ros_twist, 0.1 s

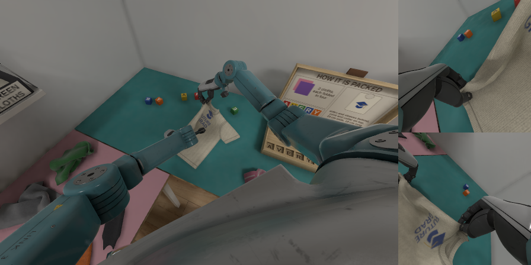R 578 -300 902, 0 0 -100, 80 60 0, 0, tips 12 45 122, 21 54 125, 3 56 125. L 476 -86 800, 0 0 -100, -92 -39 0, 2, tips 16 -40 123, 21 -57 125, 4 -57 125. Base. Head -26 56. Camera 109 -32 1425, 50 -25 -83, -44 -90 0

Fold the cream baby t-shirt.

right_twist: {linear: {x: -0.005, y: -0.005, z: 0.026}, angular: {x: 0.00, y: -0.01, z: -0.08}}
right_gripper: {position: 0.000}
right_thumb: {thumb_x: 0.000, thumb_y: 0.000, thumb_z: 0.000}
right_index: {index_x: 0.000, index_y: 0.000, index_z: 0.000}
right_middle: {middle_x: 0.000, middle_y: 0.000, middle_z: 0.000}
left_twist: {linear: {x: -0.013, y: 0.031, z: 0.087}, angular: {x: 0.01, y: 0.01, z: -0.05}}
left_gripper: {position: 0.000}
left_thumb: {thumb_x: 0.000, thumb_y: 0.000, thumb_z: 0.000}
left_index: {index_x: 0.000, index_y: 0.000, index_z: 0.000}
left_middle: {middle_x: 0.000, middle_y: 0.000, middle_z: 0.000}
cmd_vel: {linear: {x: 0.000, y: 0.000}, angular: {z: 0.00}}
head: {pan: 0.00, tilt: 0.00}
